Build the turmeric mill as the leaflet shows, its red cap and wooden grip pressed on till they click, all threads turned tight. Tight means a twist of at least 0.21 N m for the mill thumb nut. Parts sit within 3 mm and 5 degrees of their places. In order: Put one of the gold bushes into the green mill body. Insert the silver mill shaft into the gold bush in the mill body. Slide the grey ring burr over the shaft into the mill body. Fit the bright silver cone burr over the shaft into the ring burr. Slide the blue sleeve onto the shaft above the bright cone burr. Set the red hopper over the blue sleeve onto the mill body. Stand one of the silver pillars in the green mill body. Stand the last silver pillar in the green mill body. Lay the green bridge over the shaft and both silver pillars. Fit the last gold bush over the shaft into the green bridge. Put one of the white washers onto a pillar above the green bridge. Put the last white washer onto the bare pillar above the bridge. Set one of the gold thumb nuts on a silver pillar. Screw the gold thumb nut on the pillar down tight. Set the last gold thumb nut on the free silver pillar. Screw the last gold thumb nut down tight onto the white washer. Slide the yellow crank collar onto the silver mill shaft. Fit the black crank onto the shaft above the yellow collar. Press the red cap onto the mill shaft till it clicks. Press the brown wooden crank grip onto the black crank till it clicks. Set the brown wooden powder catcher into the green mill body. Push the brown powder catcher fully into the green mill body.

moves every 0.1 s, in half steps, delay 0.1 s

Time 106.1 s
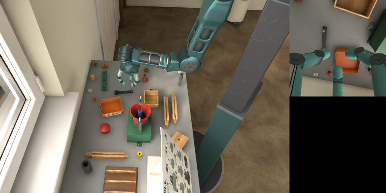C550 R483719459491600500465497406033t500475652i521512652m479512653e548663440

R507526532495564520500
R508524530493564521500
R508524530493564521500
R507524528491564520500
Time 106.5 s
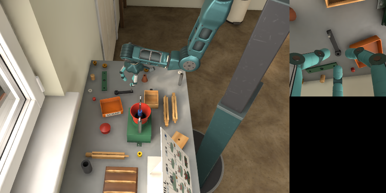C550 R484724465477597502428485432033t500475652i521512652m479512653e550663441

R508522526489564519500
R509520524487564518500
R510518522488564516500
R509516519487564514500
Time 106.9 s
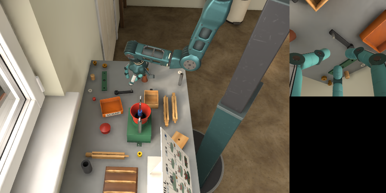C550 R485729470467594507409470472033t500475652i521512652m479512653e552663442

R509514519486566511500
R509510519484566510500
R509508519485566509500
R509506518483564508500
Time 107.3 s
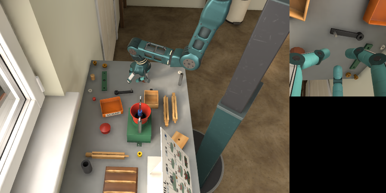C550 R487731474465593514409463519033t500475652i521512652m479512653e552663444

R509504518483564508500
R512502517485566509500
R512500517485566509500
R513498515484566506500
